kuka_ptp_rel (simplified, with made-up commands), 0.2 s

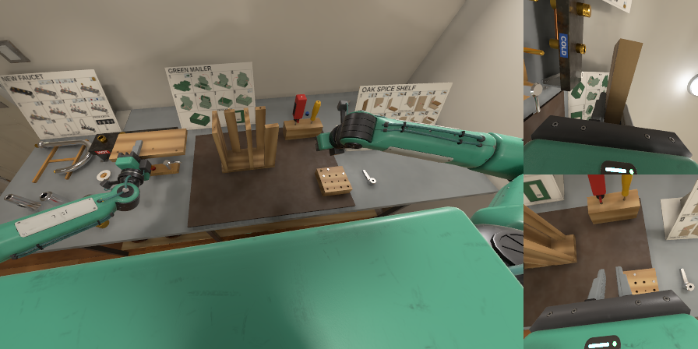R joints 63 68 -78 132 46 -75 -114, 511 -294 215, 50 0 -86, 3 -100 2, 20. L joints 45 70 -84 115 -50 -55 30, 614 368 211, 100 -1 -1, 1 -1 100, 18. Torso joints 791. Base. Head -9 58. Camera 123 -10 707, 52 -8 -85, -15 -99 0

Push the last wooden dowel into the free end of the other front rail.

R: PTP_REL {A1 -8.14, A2 5.62, A3 -2.94, A4 2.40, A5 -15.69, A6 8.72, A7 7.28}
L: PTP_REL {A1 0.03, A2 -0.06, A3 0.01, A4 -0.10, A5 0.04, A6 0.06, A7 -0.01}
L: GRIP(0.0)
